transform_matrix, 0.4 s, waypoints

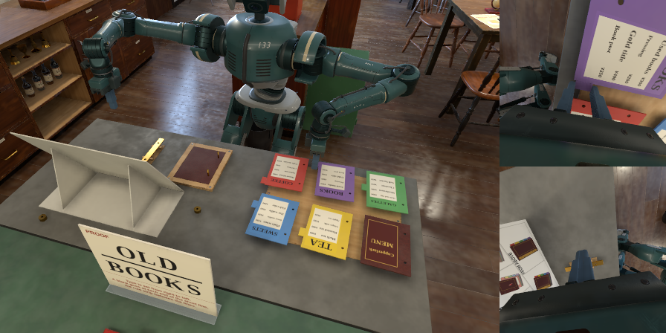R 467 -370 173, -1 0 -100, -99 -14 1, 0. L 286 340 25, 0 0 -100, 98 20 0, 29. Base. Camera 1203 509 820, -67 -31 -67, -42 91 1
right matrix: 0.144 -0.990 -0.008 0.467 -0.990 -0.144 0.001 -0.370 -0.002 0.008 -1.000 0.173; gripper: 0.000
left matrix: -0.204 0.979 0.001 0.286 0.979 0.204 0.004 0.340 0.003 0.001 -1.000 0.025; gripper: 0.029
base: 0.000 0.000 0.000

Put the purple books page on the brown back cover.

right matrix: 0.145 -0.989 -0.009 0.467 -0.989 -0.145 0.003 -0.370 -0.004 0.008 -1.000 0.173
left matrix: -0.203 0.979 0.001 0.288 0.979 0.203 0.004 0.334 0.003 0.001 -1.000 0.045; gripper: 0.000
